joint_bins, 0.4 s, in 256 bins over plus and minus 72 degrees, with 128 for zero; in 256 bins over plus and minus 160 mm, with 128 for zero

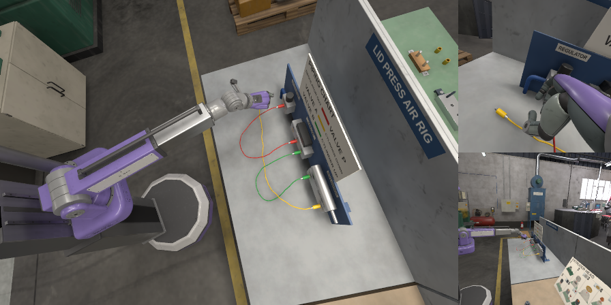R joints -4 86 199 -2 -39 32, 876 83 87, 21 30 -93, 93 -35 9, 10, tips 17 27 104, 18 68 105, 6 36 86, -9 32 78, -18 32 70. Torso joints 691. Base. Camera 628 -396 980, 0 34 -94, 88 -44 -16

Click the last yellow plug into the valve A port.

123 122 140 121 133 159 28 128 128 128 128 128 128 128 128 128 128 128 128 128 128 128 128 128 128 128
